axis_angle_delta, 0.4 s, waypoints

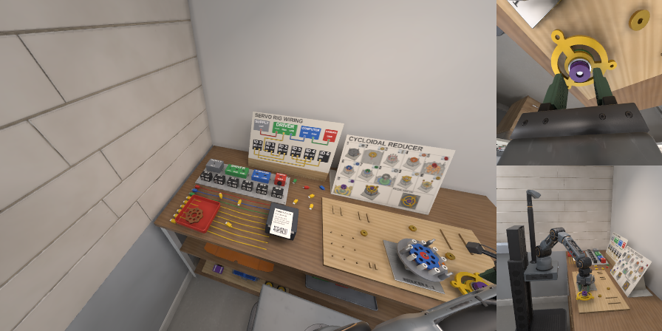R 375 -460 87, 0 0 -100, 94 -35 0, 44. Base. Head 18 42. Camera 19 192 697, 71 23 -67, 31 -95 0

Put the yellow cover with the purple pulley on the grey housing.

position: 0.1 0.1 -2.4; rotation: 0.23 0.10 -0.97 0.4
base: 0.0 0.0 0.0
